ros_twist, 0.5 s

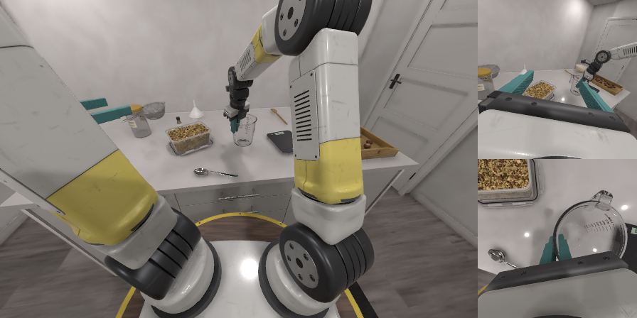R 656 31 146, 30 11 -95, 68 -72 14, 8. L 413 378 346, 88 -46 -9, -47 -88 -3, 110. Camera -50 2 515, 79 1 -62, 1 -100 0

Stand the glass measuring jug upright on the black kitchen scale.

right_twist: {linear: {x: 0.050, y: -0.142, z: 0.001}, angular: {x: -0.01, y: -0.01, z: -0.34}}
right_gripper: {position: 0.000}
left_twist: {linear: {x: 0.000, y: 0.000, z: 0.000}, angular: {x: 0.00, y: 0.00, z: 0.00}}
left_gripper: {position: 0.110}
